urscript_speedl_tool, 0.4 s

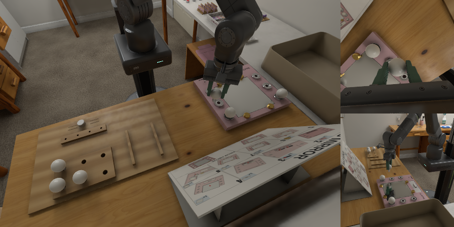R 154 434 404, 0 100 0, -96 0 26, 38. Base. Camera 553, -2 81 59, 100 3 0

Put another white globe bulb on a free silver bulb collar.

speedl(in_tool([-0.165, -0.215, 0.003, -0.01, 0.01, -1.32]), a=5)
rq_move(179)
set_base([0.000, 0.000, 0.000])
